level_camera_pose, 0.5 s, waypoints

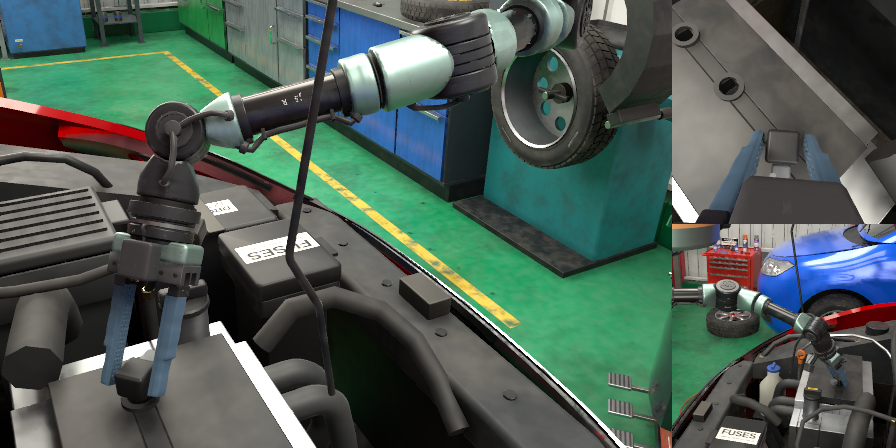R -194 441 518, -16 86 -49, -95 -1 31, 41. Camera 570, 0 46 89, 100 -1 0
R452610380484586451405499531041

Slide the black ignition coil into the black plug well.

R452610380483586452405499531056
